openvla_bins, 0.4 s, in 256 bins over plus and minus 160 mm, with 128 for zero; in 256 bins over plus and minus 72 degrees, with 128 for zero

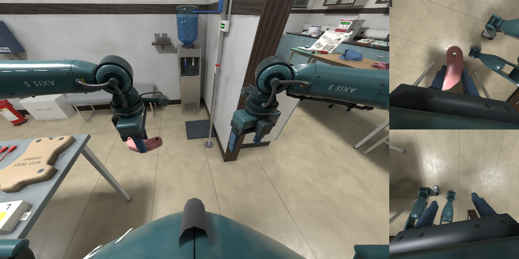R 157 44 404, 0 74 67, 94 -22 25, 80. L -158 44 402, 0 73 68, 19 67 -72, 36. Base. Head 0 42. Camera 495, 0 -74 -67

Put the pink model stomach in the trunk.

128 128 128 128 128 128 186 128 128 128 128 128 128 76 104 123 124 128 128
